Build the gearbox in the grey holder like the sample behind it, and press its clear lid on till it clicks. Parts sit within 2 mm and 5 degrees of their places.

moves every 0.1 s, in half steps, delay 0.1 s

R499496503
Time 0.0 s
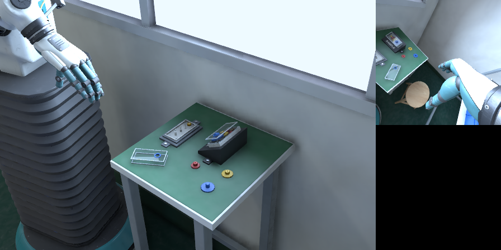C536 R428628467500600500590500456096t515488623i521606624m504606625r487607622l472604602e334542485

B499499502
B497496509
B494491518
R498498501 B492487527
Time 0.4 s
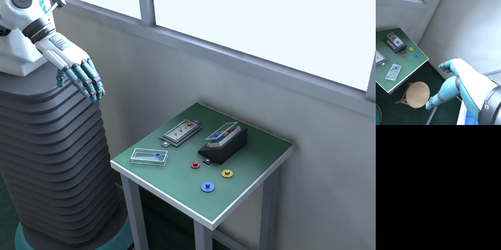C536 R429628468500600500590500457096t515488623i521606624m504606625r487607622l472604602e334542484

B489483535
B486479543
B484475551
B483471558
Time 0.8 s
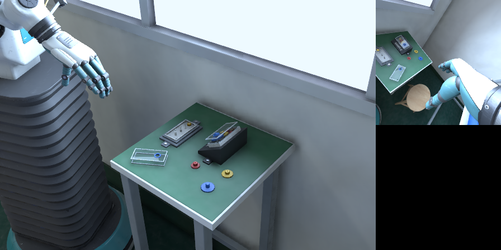C536 R433628471500600500595500468096t515488623i521606624m504606625r487607622l472604602e336543477

B482469563
B480467568
B478464573
B477461577
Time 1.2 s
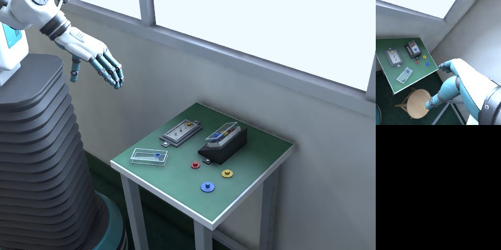C536 R438628478500600500599500487096t515488623i521606624m504606625r487607622l472604602e342543466

B477461578
B477460580
B477461579
B477460580
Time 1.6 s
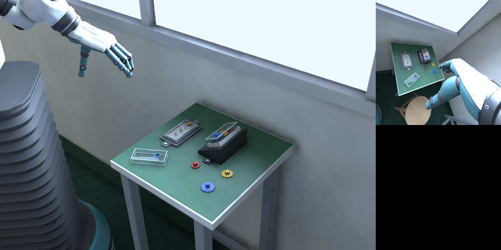C536 R441628488500600500599500511096t515488623i521606624m504606625r487607622l472604602e351543453

B478462577
B478463576
B479465570
B481467565
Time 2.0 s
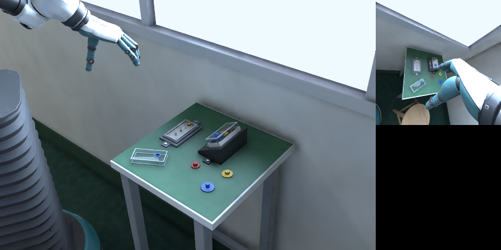C536 R443628499500600500594500534096t515488623i521606624m504606625r487607622l472604602e364542444

B482470561
B484474555
B485477548
B487480540
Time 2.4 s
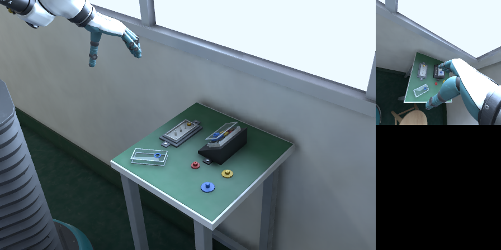C536 R443628507500600500587500550096t515488623i521606624m504606625r487607622l472604602e375542439

B490485531
B493489523
B496493515
hold
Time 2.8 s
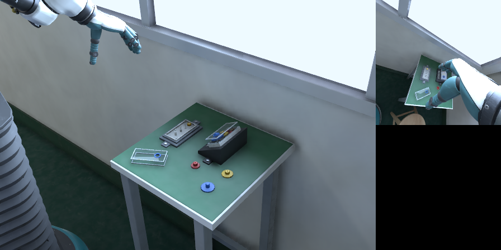C536 R442628510500600500582500558096t515488623i521606624m504606625r487607622l472604602e381542437

hold
hold
hold
hold
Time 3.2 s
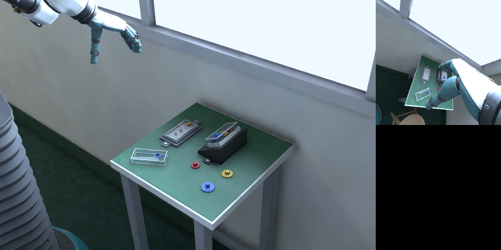C536 R442628511500600500581500558096t515488623i521606624m504606625r487607622l472604602e382542437

hold
Ri499500500m500493500r500499500
Ri497500500m500467494r500480501l501492504
Ri495500500m501444473r501448487l503463506
